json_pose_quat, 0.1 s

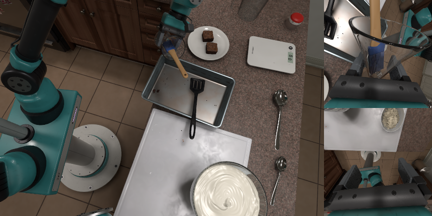R 551 -294 334, 0 0 -100, 0 -100 0, 94. L 576 357 168, -28 -62 -73, -91 -6 40, 60. Camera 600 -145 812, -2 35 -94, 100 10 1
{"right": {"position": [0.551, -0.294, 0.334], "rotation": [0.000, 1.000, 0.000, 0.000], "gripper": 0.094}, "left": {"position": [0.576, 0.357, 0.168], "rotation": [0.353, 0.722, -0.588, 0.093], "gripper": 0.060}}

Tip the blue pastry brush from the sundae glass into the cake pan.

{"left": {"position": [0.576, 0.356, 0.168], "gripper": 0.050}}
